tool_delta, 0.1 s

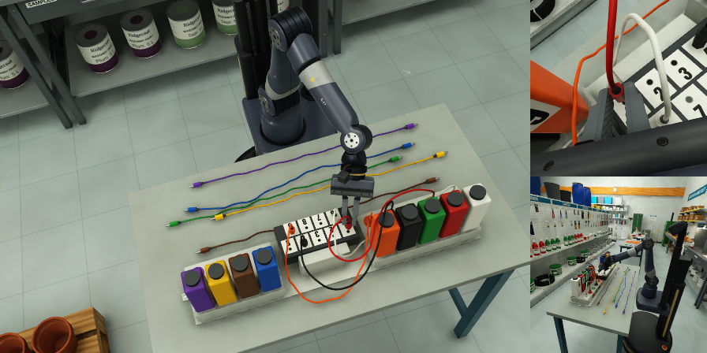R 101 1300 692, -12 71 -70, -99 -1 16, 15. Base. Camera 1443, -8 83 54, 100 10 0

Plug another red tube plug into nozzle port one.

R490500510500500500485
